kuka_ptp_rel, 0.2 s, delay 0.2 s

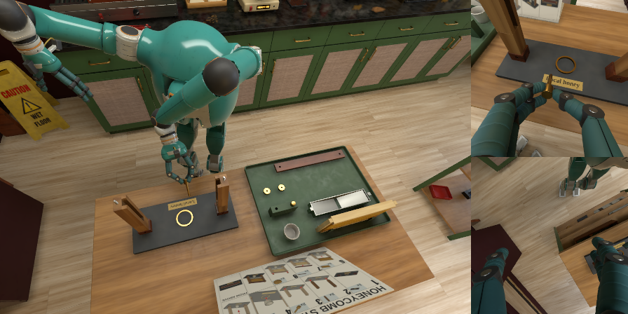R joints 110 90 -60 111 122 -113 -36, 343 -306 1207, 0 0 -100, 0 100 0, 126, tips 0 -75 146, 12 74 147, -12 74 147. L joints 130 26 -118 115 -102 77 61, 448 83 960, 55 41 -73, 60 -80 0, 7, tips 0 12 146, 12 -14 147, -12 -11 147. Torso joints 476. Base. Camera 794 301 1742, -53 -5 -85, -19 98 6

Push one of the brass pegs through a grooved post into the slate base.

R: PTP_REL {A1 -0.61, A2 -0.27, A3 -0.38, A4 -0.08, A5 -0.28, A6 0.37, A7 -0.21}
L: PTP_REL {A1 -4.64, A2 -12.10, A3 -3.66, A4 -17.20, A5 -0.82, A6 3.87, A7 -8.73}
L: GRIP(0.0)
SET_torso({t1 2.1})
